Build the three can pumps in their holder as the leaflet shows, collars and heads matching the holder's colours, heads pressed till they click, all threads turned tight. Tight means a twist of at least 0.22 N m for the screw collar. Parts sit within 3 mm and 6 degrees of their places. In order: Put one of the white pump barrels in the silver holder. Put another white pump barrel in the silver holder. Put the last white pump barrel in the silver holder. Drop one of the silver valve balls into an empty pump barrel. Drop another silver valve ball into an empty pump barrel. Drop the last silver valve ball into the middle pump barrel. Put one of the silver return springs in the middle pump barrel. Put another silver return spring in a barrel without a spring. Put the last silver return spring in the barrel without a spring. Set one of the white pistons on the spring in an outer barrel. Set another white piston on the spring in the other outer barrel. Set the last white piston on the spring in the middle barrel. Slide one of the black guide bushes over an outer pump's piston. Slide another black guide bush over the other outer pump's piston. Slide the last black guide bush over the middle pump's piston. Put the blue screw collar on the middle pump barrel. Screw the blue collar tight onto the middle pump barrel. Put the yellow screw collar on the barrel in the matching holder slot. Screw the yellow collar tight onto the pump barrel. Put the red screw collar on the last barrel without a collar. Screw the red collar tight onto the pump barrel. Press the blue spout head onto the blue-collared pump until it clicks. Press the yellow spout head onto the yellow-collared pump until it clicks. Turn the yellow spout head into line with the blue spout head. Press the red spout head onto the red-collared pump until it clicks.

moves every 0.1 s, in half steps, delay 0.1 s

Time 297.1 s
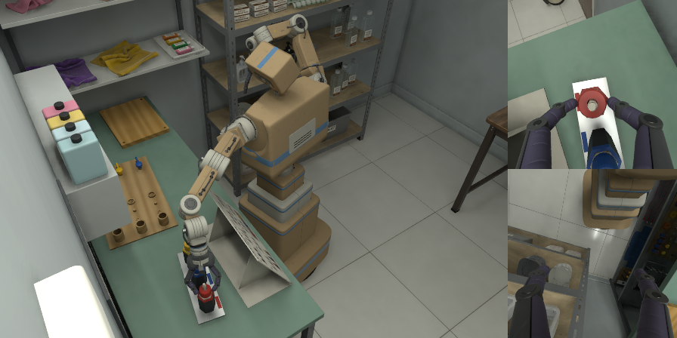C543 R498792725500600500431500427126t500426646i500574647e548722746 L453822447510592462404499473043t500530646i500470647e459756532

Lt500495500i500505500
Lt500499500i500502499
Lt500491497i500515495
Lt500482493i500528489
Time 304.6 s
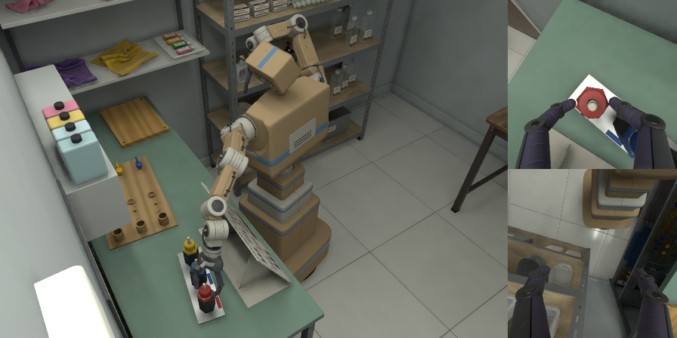C543 R498792725500600500431500427126t500426646i500574647e548722746 L453822447481591464412500547050t500534646i500467646e476751531

L497496503500436497500
L497496500501436498500
L497498500500436500500t500496500i500504500
L500500500500436500500
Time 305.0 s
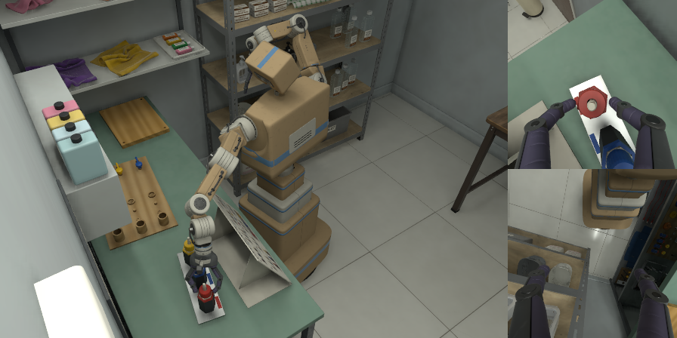C543 R498792725500600500431500427126t500426646i500574647e548722746 L453822447501591460400500497050t500534646i500467646e466753531

L499498502500440500500t500496500i500504500
L494494501498462499500t500496500i500504500
Lt500496500i500504500
Lt500496500i500499500
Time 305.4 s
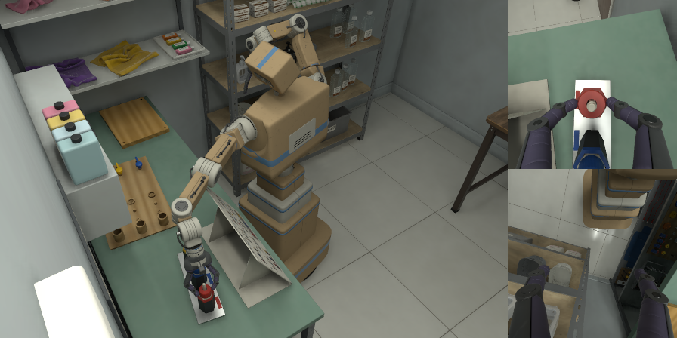C543 R498792725500600500431500427126t500426646i500574647e548722746 L452822447517591463409500459041t500529646i500471646e453763532

Lt500501500i500501500
Lt500492498i500514497
Lt500484495i500528491
Lt500476491i500534486
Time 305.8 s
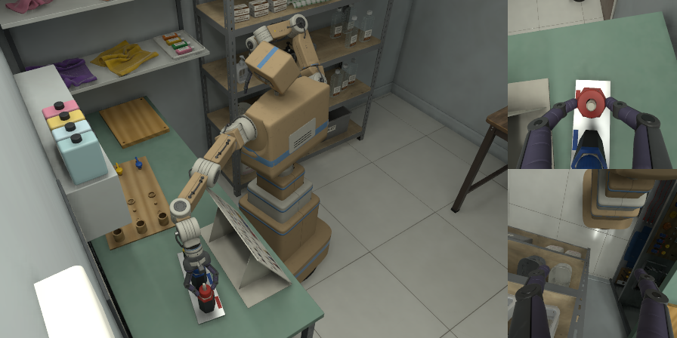C543 R498792725500600500431500427126t500426646i500574647e549722746 L452822447517591463409500458040t500527646i500471647e452764532

L506498502
Lt500475491i500534486
Lt500476491
hold
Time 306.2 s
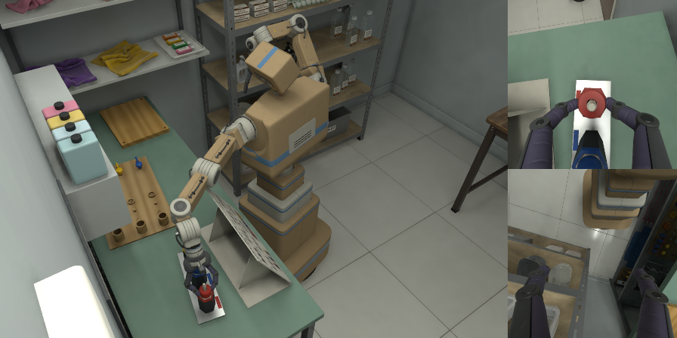C543 R498792725500600500431500427126t500426646i500574647e548722746 L452822447517591463409500458034t500525645i500474646e452764532

hold
L506500502500524500500e525474497
L507500503502550501500
L507498503500564500500
L507498501500566500500
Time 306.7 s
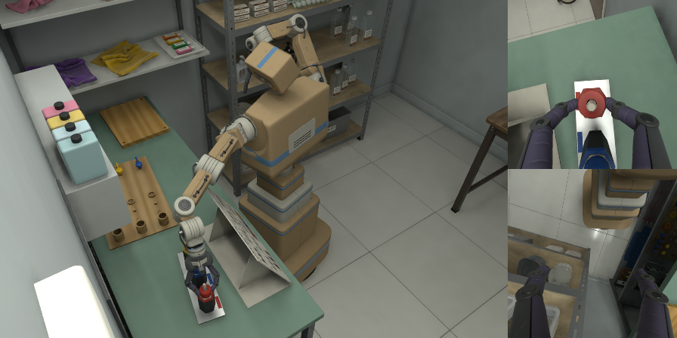C543 R498792725500600500431500427126t500426646i500574647e548722746 L452822447511591461404500473034t500525645i500474646e458758531

L507498501500566500500
L507498501500566500500
L507498501500566500500
L508498499502568501500
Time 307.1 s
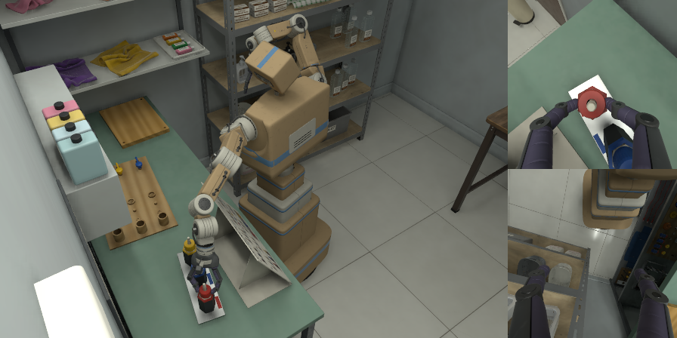C543 R498792725500600500431500427126t500426646i500574647e548722746 L453822447495591459401500513034t500525645i500474646e472751531

L508498499502566501500
L507498498500566500500
L508498496499564502500
L508498496499562502500t500482494i500526490
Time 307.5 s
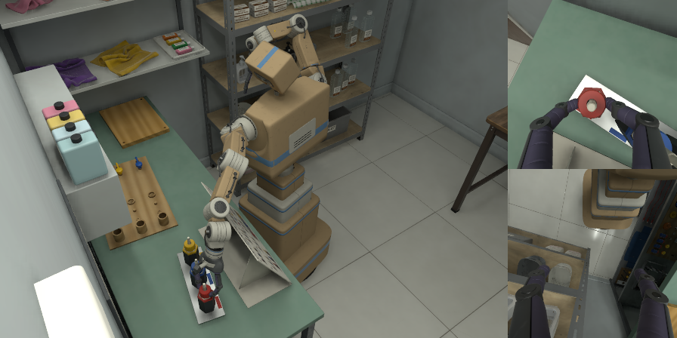C543 R498792725500600500431500427126t500426646i500574647e548722746 L453822447475592468421500562034t500525645i500474646e477754530

L507498498500540500500t500494499i500509498
L503498500498518499500t500501500i500499500
Lt500502499i500496500
Lt500504499i500495500
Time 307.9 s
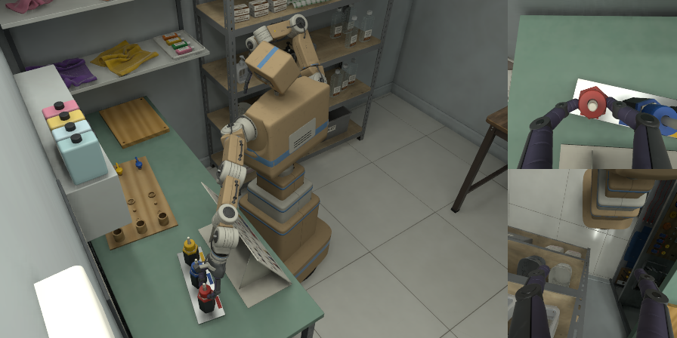C543 R498792725500600500431500427126t500426646i500574647e548722746 L453822447467591477442499581036t500527646i500474646e476764528

Lt500506500i500494500
hold
hold
hold
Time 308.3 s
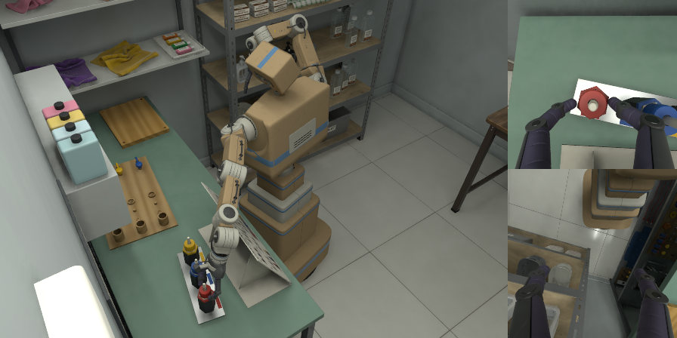C543 R498792725500600500431500427126t500426646i500574647e548722746 L453822447467591477443500582047t500532645i500468646e476763528

hold
L502498501500474500500
L500498503500448500500
L499494507501436498500
L498494506501436498500
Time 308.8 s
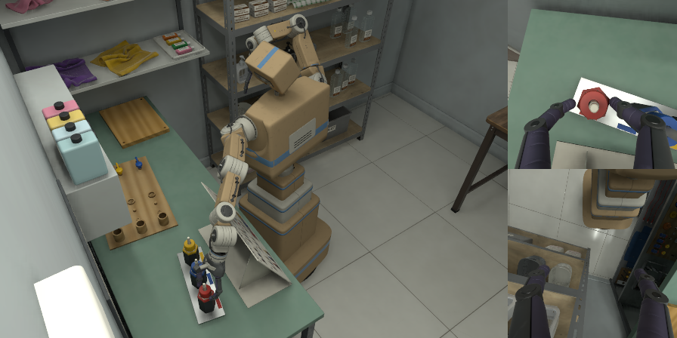C543 R498792725500600500431500427126t500426646i500574647e548722746 L453822447471591471429500570051t500534646i500467646e477757529

L497496503500436500500
L497498503500436500500
L497498503500438500500
L497498503500438500500
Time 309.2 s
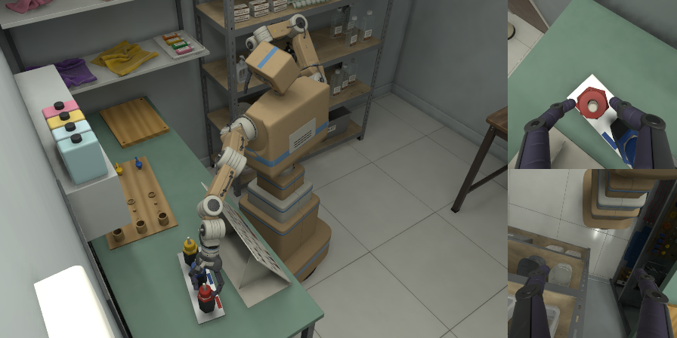C543 R498792725500600500431500427126t500426646i500574647e548722746 L453822447487591462405500530051t500534646i500467646e474751531

L499496502500436497500
L500498500501436498500t500496500i500505500
L500500500500434500500
L497498500500438500500t500496500
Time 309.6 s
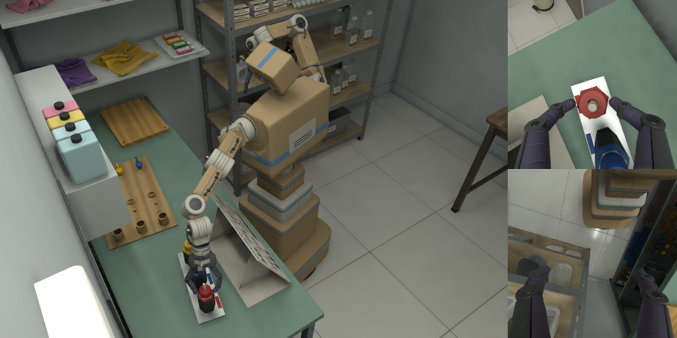C543 R498792725500600500431500427126t500426646i500574647e548722746 L453822447506592460401500485049t500533646i500467646e462755531

L494494501498462499500t500496500i500505500
Lt500496500
Lt500496500i500499500
L504498501500500500500t500496500i500499500
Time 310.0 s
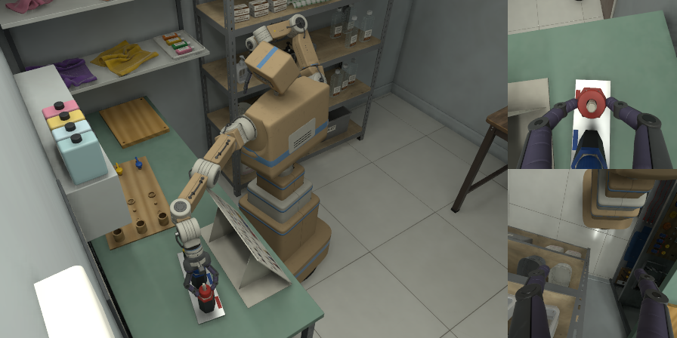C543 R498792725500600500431500427126t500426646i500574647e549722746 L452822447517591463409500458039t500528646i500472647e452764532

Lt500493498i500513497
Lt500484494i500527491
L506498502500504500500t500477491i500536485
L507498503500524500500e524470499
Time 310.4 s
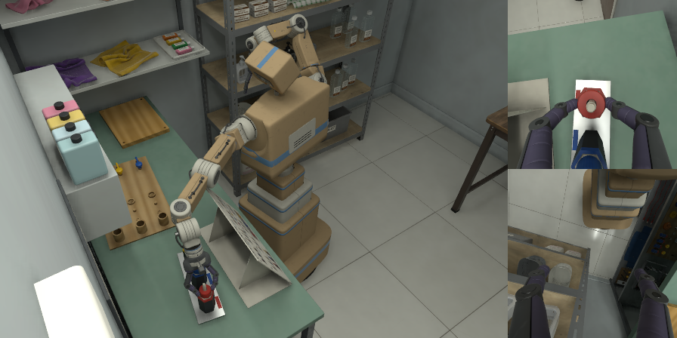C543 R498792725500600500431500427126t500426646i500574647e549722746 L452822447517591463409500458036t500525646i500473646e452764532

L509498505500544500500t500477491e554446497
L507498503500556500500
L507496503500560500500
L509496502500562500500
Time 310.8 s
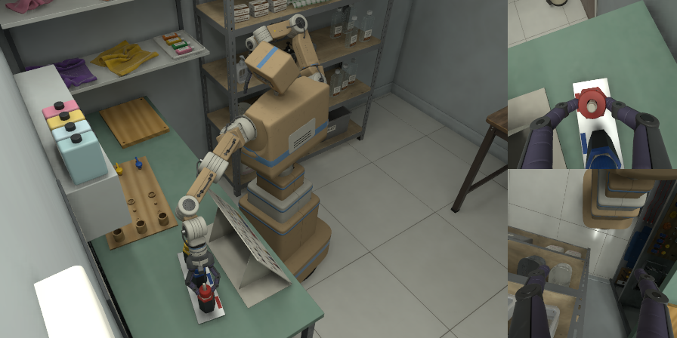C543 R498792725500600500431500427126t500426646i500574647e549722746 L452822447508591460402500482034t500525645i500475646e461756531

L509496502500562500500
L507498501502560501500
L507498501502560501500
L508498499500560500500
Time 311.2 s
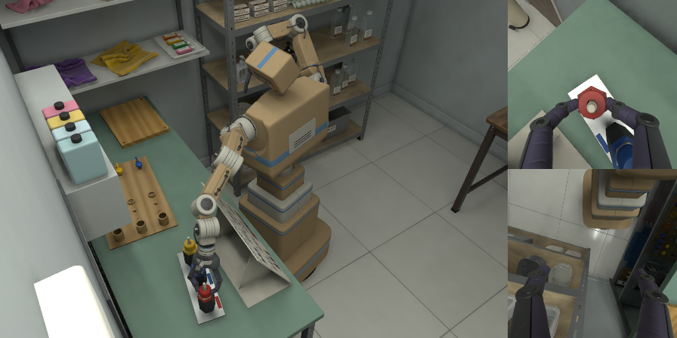C543 R498792725500600500431500427126t500426646i500574647e548722746 L453822447490591461403501525034t500525645i500474646e473751531

L508498499499558502500t500482494i500526491
L507498501499538502500t500494499i500509498
L506498499500514500500t500501500i500499500
L504498501t500503500i500497500
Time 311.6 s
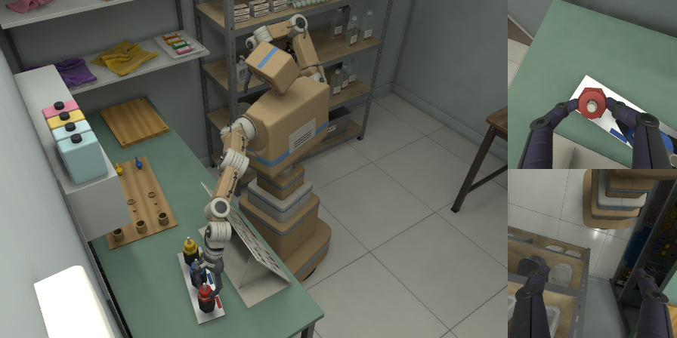C543 R498792725500600500431500427126t500426646i500574647e548722746 L453822447477591466418500557034t500525645i500474646e478753531

Lt500504500i500495500
Lt500506500i500494500
hold
hold
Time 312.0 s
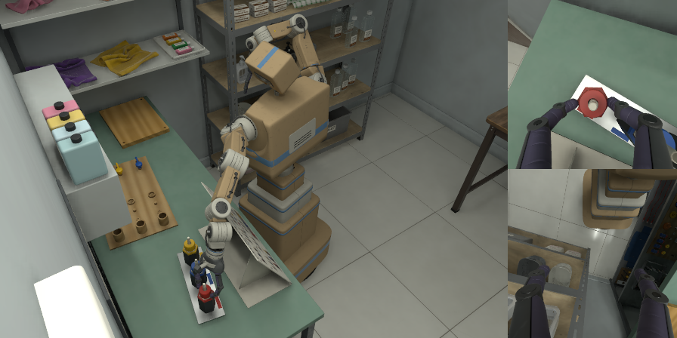C543 R498792725500600500431500427126t500426646i500574647e548722746 L453822447476591467419500559045t500531646i500470646e478753531

hold
hold
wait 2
L499496502500474500500
L496496502502450501500
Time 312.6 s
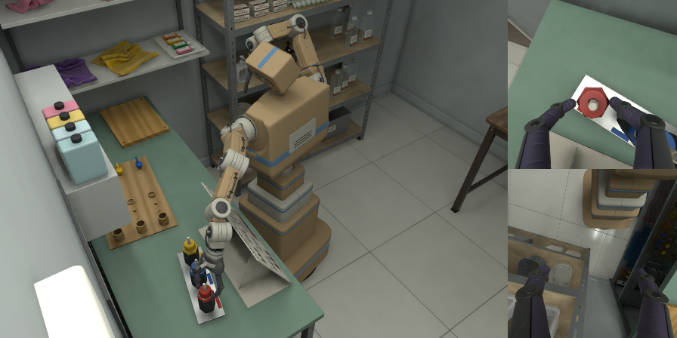C543 R498792725500600500431500427126t500426646i500574647e548722746 L453822447476591467419500559050t500534646i500467646e478753531

L496496502500438500500
L496498502500436500500
L497498503500436500500
L499496502500438500500t500495500i500505500
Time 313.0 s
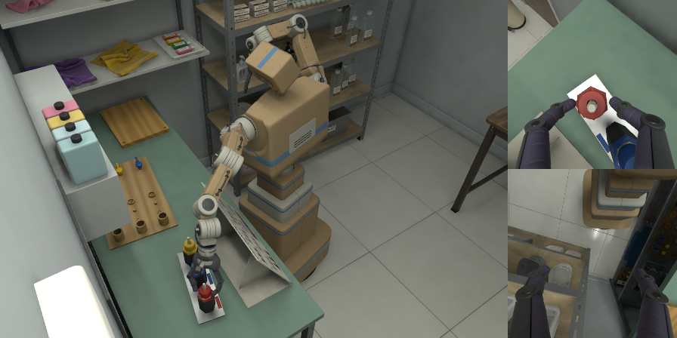C543 R498792725500600500431500427126t500426646i500574647e548722746 L452822447493591460401499517050t500534646i500467646e473751531

L499498502500438500500
L500498500501442498500t500495500e419556499
L499496502500464497500t500495500i500505500
L497496500498486499500t500500501
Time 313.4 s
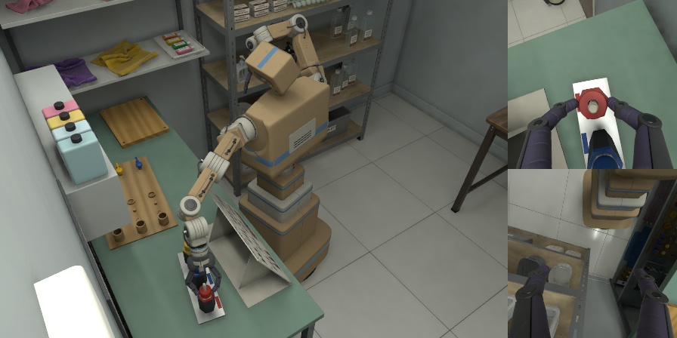C543 R498792725500600500431500427126t500426646i500574647e548722746 L452822447510592461403500475041t500529646i500471646e460757531

Lt500497499i500506499
Lt500487496i500519494
L503498503500504500500t500478492i500530488
L505498504500522500500t500476491i500533486
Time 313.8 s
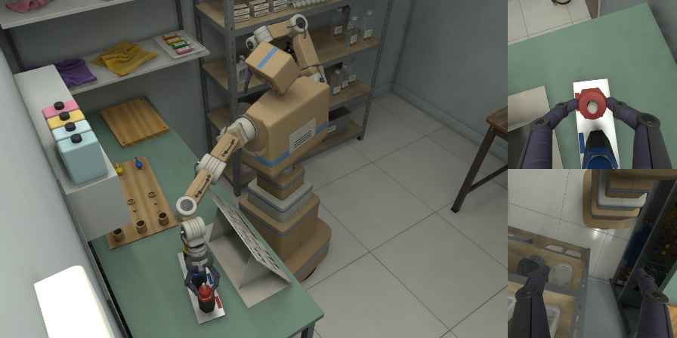C543 R498792725500600500431500427126t500426646i500574647e549722746 L452822447511591461404500473036t500527646i500474646e457759531

L506498505500542500500t500476491i500534486
L507496503500554500500
L506496502500554500500
L505496504500544500500
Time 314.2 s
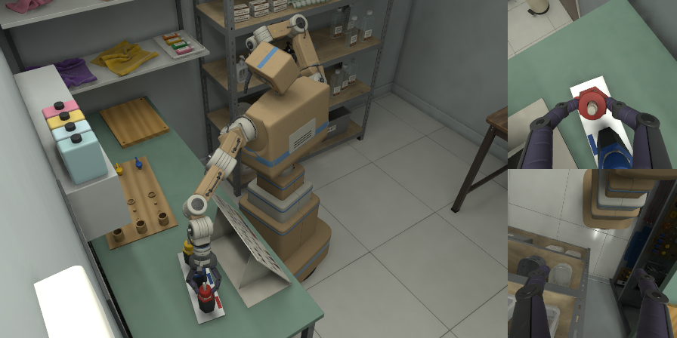C543 R498792725500600500431500427126t500426646i500574647e549722746 L453822447500591459400501502035t500526645i500475646e466753531

L505496504502532501500
L505498504502526501500
L506498502500524500500
L506496502500524500500
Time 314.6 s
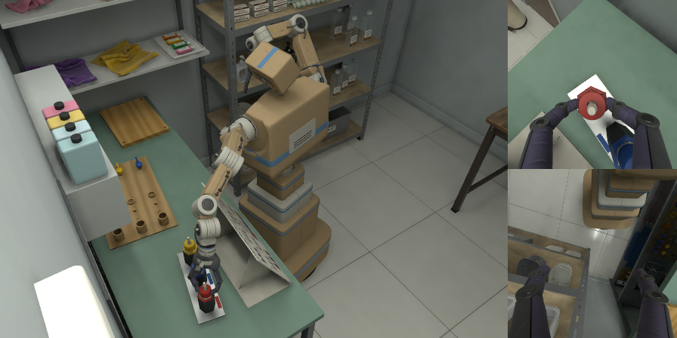C543 R498792725500600500431500427126t500426646i500574647e548722746 L453822447491591460403500524035t500526645i500474646e473751531

L506496502500524500500
L504496501500524500500
L506496502502522501500
L506498502502522501500
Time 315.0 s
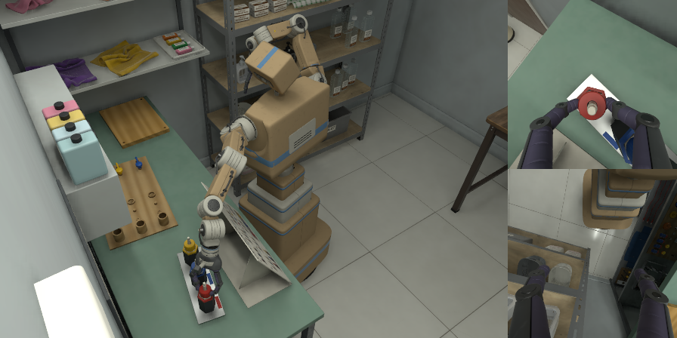C543 R498792725500600500431500427126t500426646i500574647e549722746 L453822447484591463408501540035t500526645i500474646e476751531

L506498502500524500500
L506496502500524500500
L506496502500522500500
L506496502500522500500
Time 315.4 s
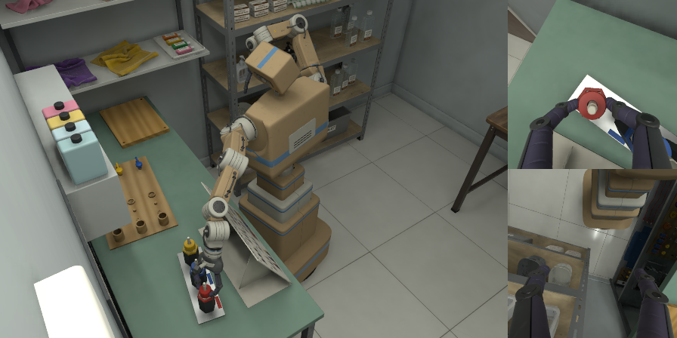C543 R498792725500600500431500427126t500426646i500574647e549722746 L453822447478591466416500554035t500526645i500474646e477752531

L506496502500522500500
L506496502500518500500
L506496502500514500500
L506496502500510500500
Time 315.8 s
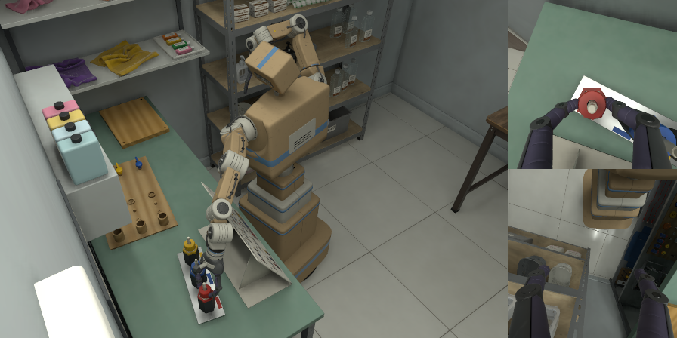C543 R498792725500600500431500427126t500426646i500574647e549722746 L453822447474591469424500565035t500526645i500475646e478754530

L506496502500510500500
L502496501500500500500
hold
hold
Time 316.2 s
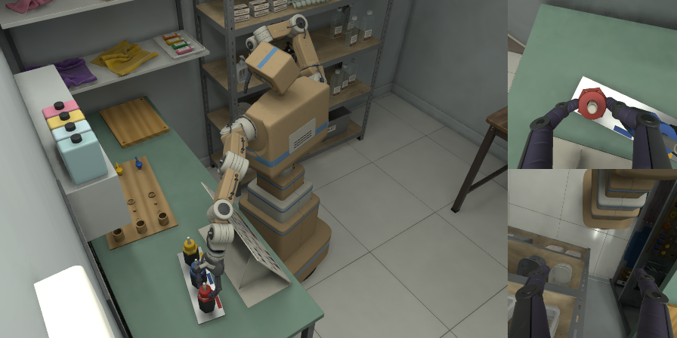C543 R498792725500600500431500427126t500426646i500574647e549722746 L453822447473591469425500566035t500526645i500475646e478755530

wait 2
Lt500479493i500529489
Lt500491498i500513497
Lt500501500i500499500
Lt500502500i500497500
Lt500504500i500496500
L503488503t500506500i500494500
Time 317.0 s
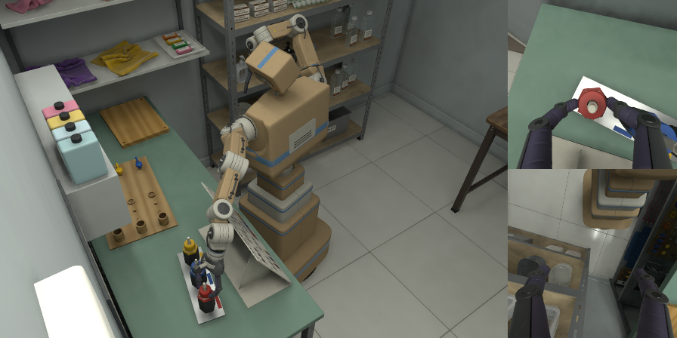C543 R498792725500600500431500427126t500426646i500574647e548722746 L453822447473591469425500566039t500528646i500472646e477755530

L503474503t500504500
L502450501i500497500
L502426501
L502422501502500501500
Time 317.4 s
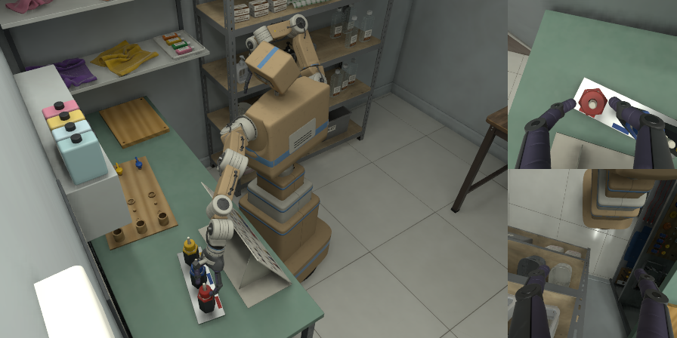C543 R498792725500600500431500427126t500426646i500574647e548722746 L453815447473591469425500567049t500533646i500467646e477753531

L503428503
L503446503
L502466501
L502480501
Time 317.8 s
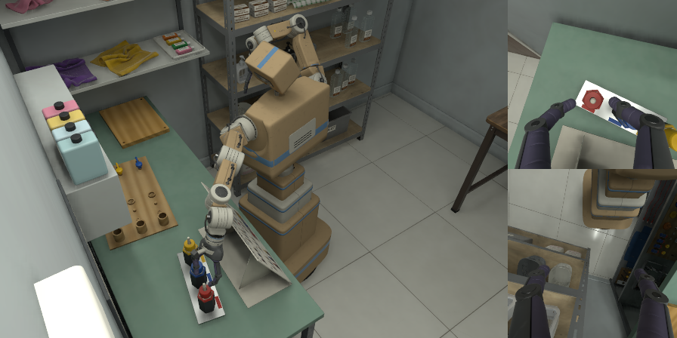C543 R498792725500600500431500427126t500426646i500574647e548722746 L453802447473591470425500566049t500533646i500467646e474750532

hold
hold
hold
B502499500
B510494500
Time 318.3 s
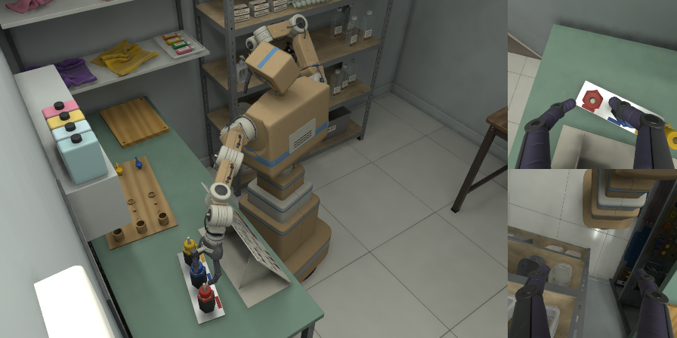C543 R498792725500600500431500427126t500426646i500574647e548722746 L453801447473591470425500566049t500533646i500467646e473750532

B523488500
B535481500
B541478499
B544476499
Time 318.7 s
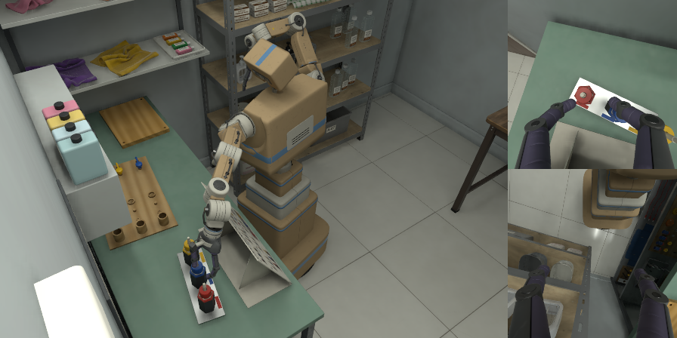C543 R495792734500600500431500427126t500426646i500574647e546723755 L450801456473591470425499567049t500533646i500467646e471749541

B540478499
B532483500
B519490500
hold
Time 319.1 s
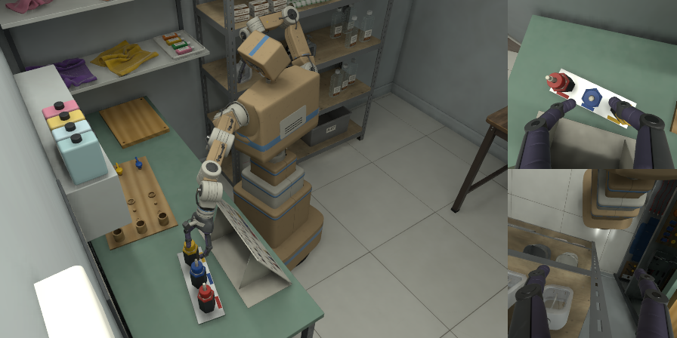C543 R489792752500600499431500428126t500426646i500574647e540722772 L444800475473591470425500567049t500533646i500467646e465750558

hold
hold
hold
hold
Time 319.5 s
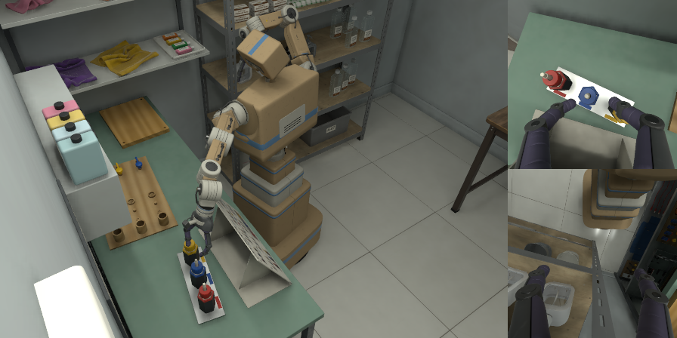C543 R489792753500600500431500428126t500426646i500574647e539722774 L443801475473591470425499567049t500533646i500467646e464750560

hold
hold
L502496501
L499480504
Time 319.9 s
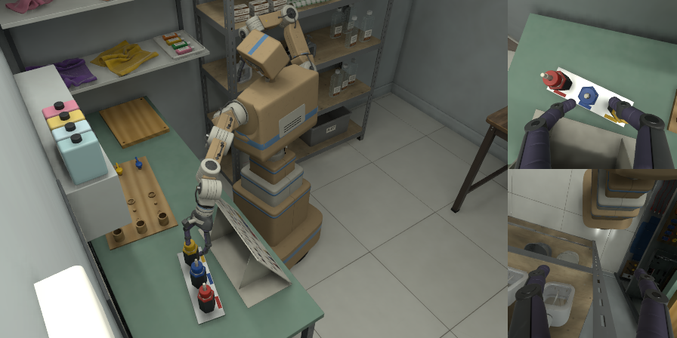C543 R489792754500600500431500428126t500426646i500574647e539722774 L443801476473591470425500567049t500533646i500467646e464750560

L494468513501500498500t500495500i500505500
L478478536505500497500
L458498561511498493500
L443514580513498490500t500497499i500505499
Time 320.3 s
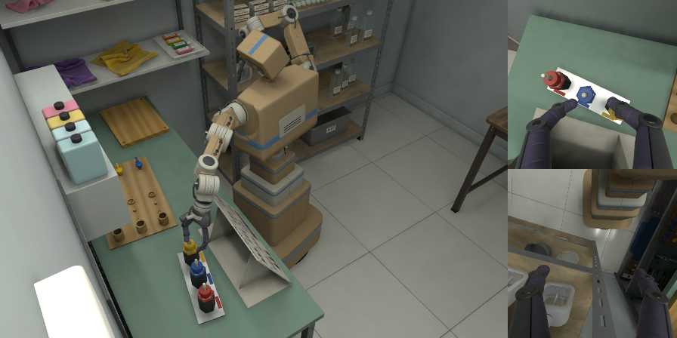C543 R489792753500600500431500428126t500426646i500574647e539722774 L441797479474592471425500567043t500530646i500470646e463745562

L436524592514500488500t500491498i500512497
L436528592514500488500t500497500i500503500
L437530591514500488500t500502501i500497501
L438530594513498490500t500505501i500494502
